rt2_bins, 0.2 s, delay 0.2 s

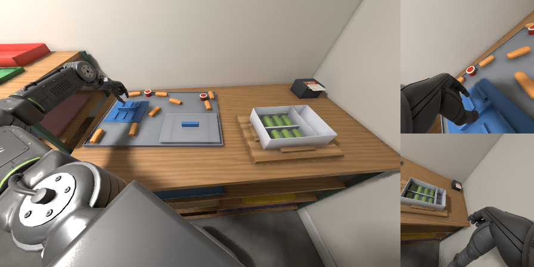R 399 -315 390, 0 0 -100, 100 0 0, 81, tips 13 -10 103, 18 89 104, 3 90 105, -11 90 102, -24 88 86. L 394 670 89, 8 -16 -98, -89 -46 0, 20, tips 12 -17 105, 13 -62 106, 5 -37 62, -8 -33 55, -18 -32 50. Base. Head 33 48. Camera 117 44 473, 56 36 -75, 54 -84 0

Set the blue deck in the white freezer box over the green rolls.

0 128 128 128 128 128 128 0 128 128 128 128 128 128 128 128 128 128 128 128 128 128 128 128 128 127 128 128 128 195 128 128 128 128 128 128 128 128 128 128 128 128 128 128 128 128 128 128 128 128
